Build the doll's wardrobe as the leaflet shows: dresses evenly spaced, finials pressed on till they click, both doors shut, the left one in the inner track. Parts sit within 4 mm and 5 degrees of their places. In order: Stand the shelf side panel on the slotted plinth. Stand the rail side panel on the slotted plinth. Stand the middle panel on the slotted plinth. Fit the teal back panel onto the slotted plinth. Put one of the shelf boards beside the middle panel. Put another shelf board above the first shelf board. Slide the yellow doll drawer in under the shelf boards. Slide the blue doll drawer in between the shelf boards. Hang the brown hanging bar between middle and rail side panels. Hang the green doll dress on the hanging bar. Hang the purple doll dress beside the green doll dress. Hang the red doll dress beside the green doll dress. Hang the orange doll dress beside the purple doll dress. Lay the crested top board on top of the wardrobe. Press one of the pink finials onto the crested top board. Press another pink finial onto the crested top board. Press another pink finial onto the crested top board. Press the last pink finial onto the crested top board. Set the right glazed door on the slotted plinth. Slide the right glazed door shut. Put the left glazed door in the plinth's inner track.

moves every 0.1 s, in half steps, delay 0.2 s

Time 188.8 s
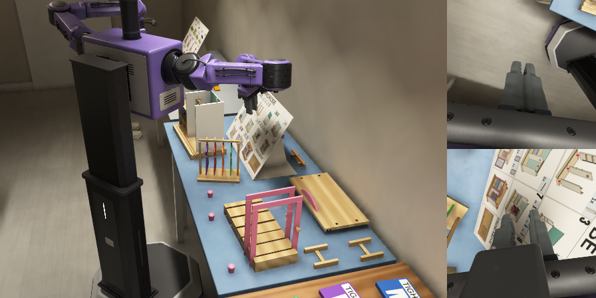C529 R532685662513597519565477572023e543613570 L403657762500600500542500409005e329600720

R503502503
hold
hold
hold
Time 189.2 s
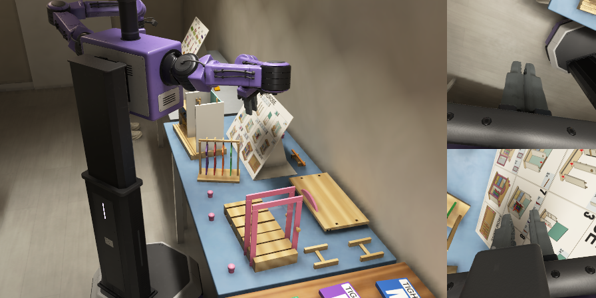C529 R532685660513597520565476572023e542614569 L403657761500600500542500409005e330600720

hold
hold
hold
R507482502
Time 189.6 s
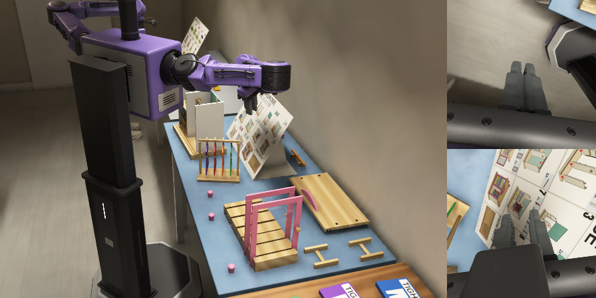C529 R532685660513597520565476572023e542614569 L403657761500600500542500409005e330600720

R516460499501502502500
R537424496503504501500
R557396493503506503500
R585382495506510506500
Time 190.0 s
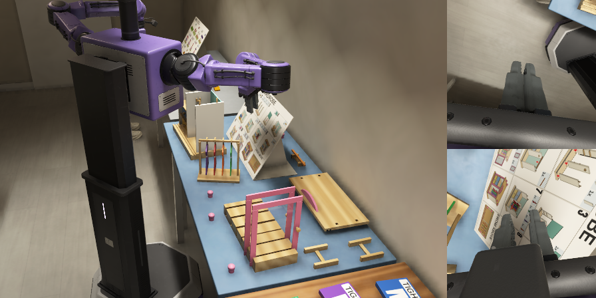C529 R534681660513597520566476572023e542614568 L403657761500600500542500409005e330600720

R607384493510514511500
R628404493514518516500
R643432492517524520500
R645472491521530525500
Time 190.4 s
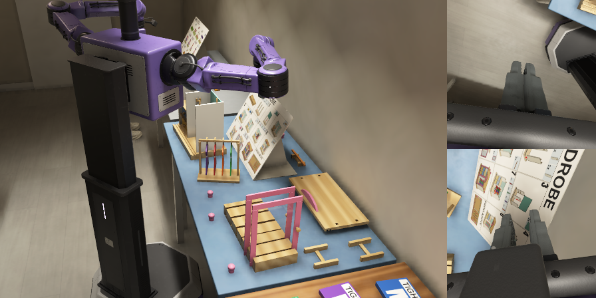C529 R547664660511597523571476567023e540615564 L403657761500600500542500409005e330600720

R638512491524536528500
R622558493525538532500
R603596493524540534500
R579630490521536531500
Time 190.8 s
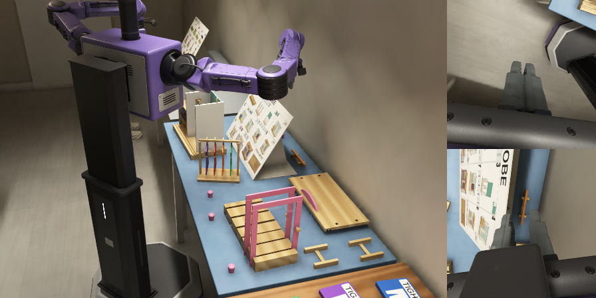C529 R568659659501595533583481552023e540616562 L403657761500600500542500409005e329600720

R558652489518530528500
R539666489513524521500
R525674487510520518500
R516678486506514513500
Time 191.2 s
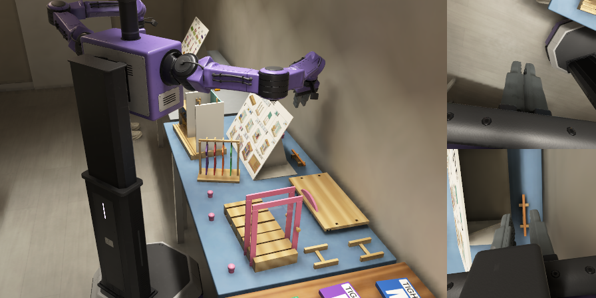C529 R581678658491590543593492535023e540617564 L403657761500600500542500409005e329600720

R512680485506512511500
R508676485
R503668484501506504500
R501638485501504502500
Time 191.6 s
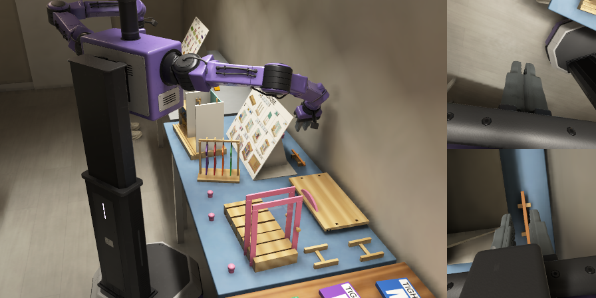C529 R584705656488587548596499527023e544617572 L403657761500600500542500409005e329600720

R499606490
R496566493
hold
hold
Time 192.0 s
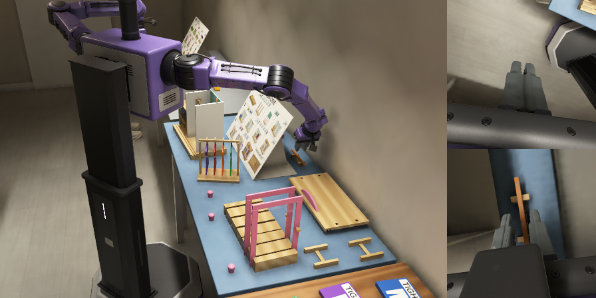C529 R585726654487587548597500525023e547622582 L403657761500600500542500409005e330600720

hold
hold
hold
R500518500
R500534500
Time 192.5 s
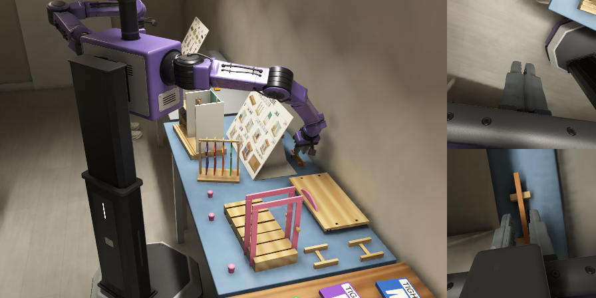C529 R584728654488587548597500525023e547624584 L403657761500600500542500409005e330600720

R500548500
R501552502
R500540500
hold
